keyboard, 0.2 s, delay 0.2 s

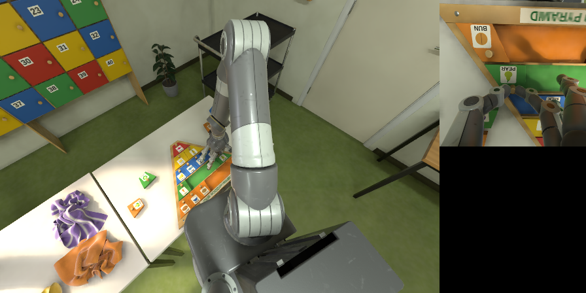R -8 900 512, -1 100 -1, -74 -2 -67, 6, tips 0 -16 175, 30 96 176, 0 14 178, -30 95 176. Base. Camera 946, 0 85 53, 100 0 0

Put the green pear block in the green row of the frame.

> r5 z7 thumb 0 -3 0 middle 0 3 0
